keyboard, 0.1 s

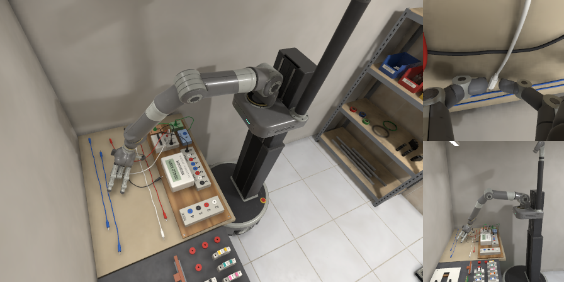R -378 1083 646, -42 87 -24, 23 -15 -96, 15, tips 0 -21 157, 30 125 157, 0 18 160, -30 121 160. Base. Camera 1952, 8 76 64, 99 -11 0

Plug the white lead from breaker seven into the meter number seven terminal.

> x7 middle 0 -1 0
